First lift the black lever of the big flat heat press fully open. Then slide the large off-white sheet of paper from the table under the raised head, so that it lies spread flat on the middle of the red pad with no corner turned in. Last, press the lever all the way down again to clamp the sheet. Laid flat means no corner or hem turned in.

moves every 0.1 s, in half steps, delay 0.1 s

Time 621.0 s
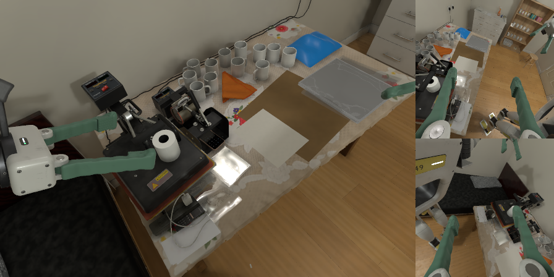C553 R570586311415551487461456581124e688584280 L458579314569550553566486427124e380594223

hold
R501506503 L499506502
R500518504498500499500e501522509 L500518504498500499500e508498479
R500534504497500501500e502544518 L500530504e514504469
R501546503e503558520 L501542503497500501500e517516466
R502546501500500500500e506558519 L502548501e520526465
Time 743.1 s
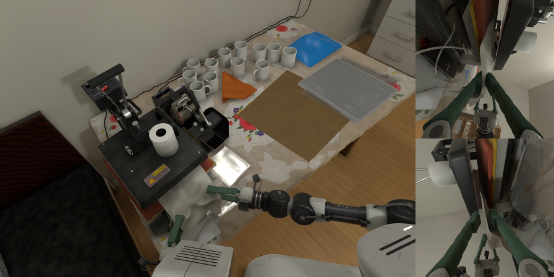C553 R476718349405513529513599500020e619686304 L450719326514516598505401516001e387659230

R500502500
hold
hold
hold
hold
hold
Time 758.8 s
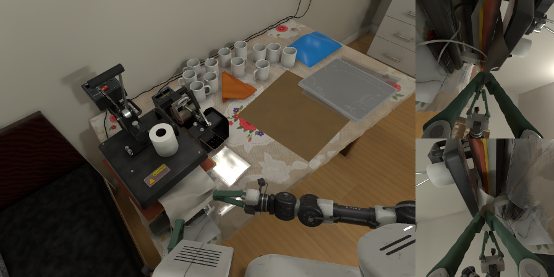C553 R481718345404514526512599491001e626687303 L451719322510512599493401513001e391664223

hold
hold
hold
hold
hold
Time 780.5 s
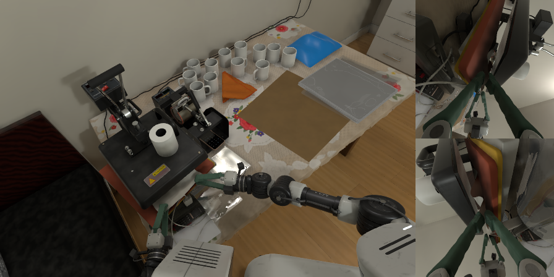C553 R462719364404517523515598488001e596679305 L433719338498517599490402516001e386660235

R487500518500496500500 L489498511499496502500
R491502514 L493500508
hold
hold
hold
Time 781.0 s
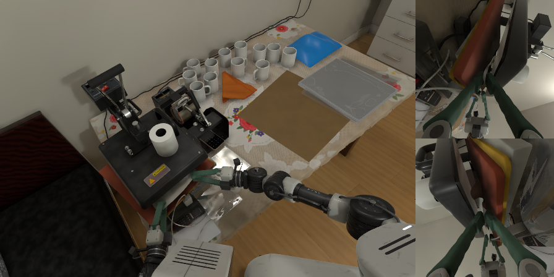C553 R460719367404517521515598488001e591677305 L432718340496517598490402516001e386660236

hold
hold
hold
R502496501 L501494498
R503492499501502503512 L501490496501500503512
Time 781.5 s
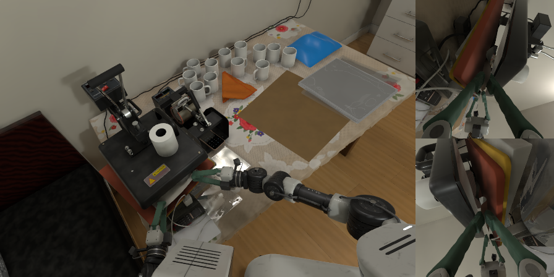C553 R460719367404517521515598488001e591677305 L432718340496517598490402517001e386660236

L501492498
R502498501502500501500 L501498498502500501500
hold
R501500498 L499500497
R512500496 L497498486
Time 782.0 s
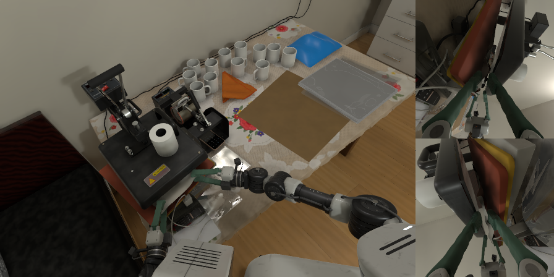C553 R460718367404516522514598489014e592677305 L432717339496516599491402516013e386660235

R528498494500502500500 L498498471e504492474
R541496488500504500500 L505498453e512496445
R544496480500504500500 L511498442
R527498485 L509498459
R508498495
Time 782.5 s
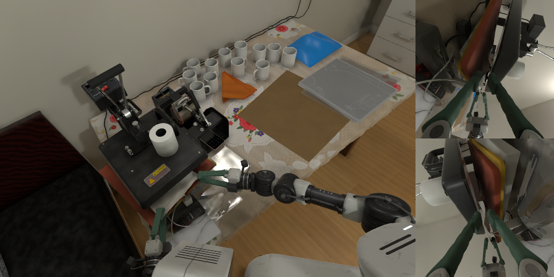C553 R469717364404516524514598489014e606680307 L433717329496516599491402516013e388658225

hold
hold
R500500500
hold
hold
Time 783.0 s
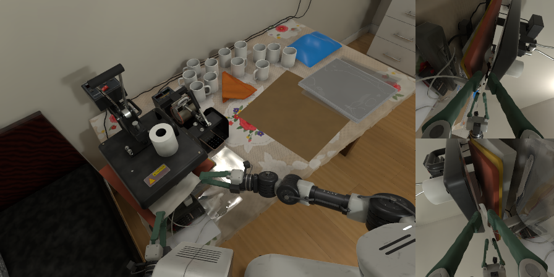C553 R469717364404516524514598489014e606680307 L433717328496516599491402516013e388658225

hold
hold
hold
hold
hold
